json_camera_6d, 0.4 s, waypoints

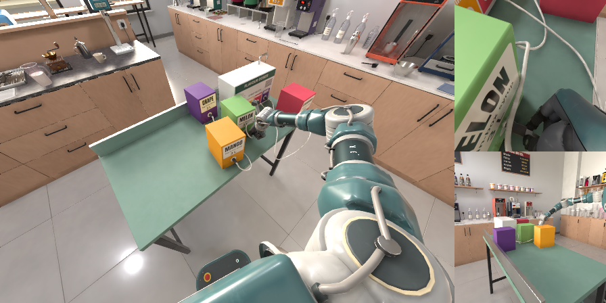R 124 -95 878, -59 42 69, 72 -12 69, 0, tips 12 43 122, 16 58 126, 6 44 63, -10 42 56, -22 42 51. Base. Camera 691, -1 -61 -79
{"arm": {"position": [0.124, -0.095, 0.878], "rotation": [-0.366, -0.902, 0.228, 0.718, -0.118, 0.686], "gripper": 0.000, "thumb": [0.012, 0.043, 0.122], "index": [0.016, 0.058, 0.126], "middle": [0.006, 0.044, 0.063], "ring": [-0.010, 0.042, 0.056], "little": [-0.022, 0.042, 0.051]}, "base": [0.000, 0.000, 0.000]}

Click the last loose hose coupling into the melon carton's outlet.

{"arm": {"position": [0.111, -0.107, 0.880], "rotation": [-0.239, -0.945, 0.223, 0.775, -0.047, 0.630], "gripper": 0.000, "thumb": [0.020, 0.075, 0.104], "index": [0.024, 0.018, 0.103], "middle": [0.006, 0.044, 0.063], "ring": [-0.010, 0.043, 0.056], "little": [-0.021, 0.042, 0.051]}, "base": [0.000, 0.000, 0.000]}
